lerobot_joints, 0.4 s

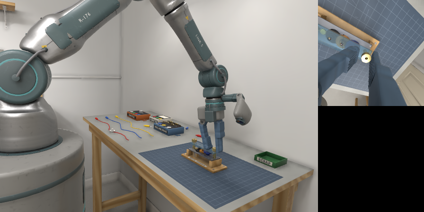R joints 10 41 100 -15 35 166, 596 -141 75, 4 -16 -99, 28 -95 17, 26. Torso joints 243. Base. Camera 35 -644 344, 52 84 -17, 85 -52 4
{"j1.pos": 10.3, "j2.pos": 41.0, "j3.pos": 100.3, "j4.pos": -15.2, "j5.pos": 35.5, "j6.pos": 165.7, "grip.pos": 29, "t1.pos": 242.7, "forward.pos": 0.0, "left.pos": 0.0, "turn_left.pos": 0.0}

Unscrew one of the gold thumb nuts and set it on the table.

{"j1.pos": 10.3, "j2.pos": 41.1, "j3.pos": 100.2, "j4.pos": -15.2, "j5.pos": 35.5, "j6.pos": 165.6, "grip.pos": 0, "t1.pos": 242.7, "forward.pos": 0.0, "left.pos": -0.1, "turn_left.pos": 0.0}
